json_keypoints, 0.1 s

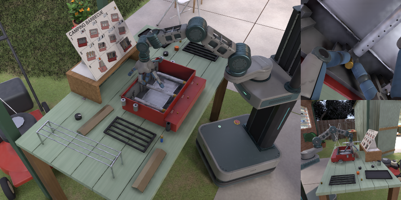R 658 -205 92, -1 1 -100, 73 69 0, 11, tips 0 -15 157, 116 0 145, 0 15 157, -111 0 148. Base. Camera 952 957 1167, -19 -67 -72, -96 28 -1
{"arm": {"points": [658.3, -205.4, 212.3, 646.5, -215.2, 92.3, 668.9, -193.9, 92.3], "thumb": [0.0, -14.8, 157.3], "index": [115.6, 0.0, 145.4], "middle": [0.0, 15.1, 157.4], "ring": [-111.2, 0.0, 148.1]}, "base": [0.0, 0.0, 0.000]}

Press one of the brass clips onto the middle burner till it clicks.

{"arm": {"points": [658.2, -205.2, 212.6, 650.4, -211.2, 92.6, 664.9, -197.5, 92.6], "thumb": [0.0, -12.1, 156.0], "index": [116.0, 0.0, 144.6], "middle": [0.0, 11.0, 155.8], "ring": [-111.4, 0.0, 148.0]}}
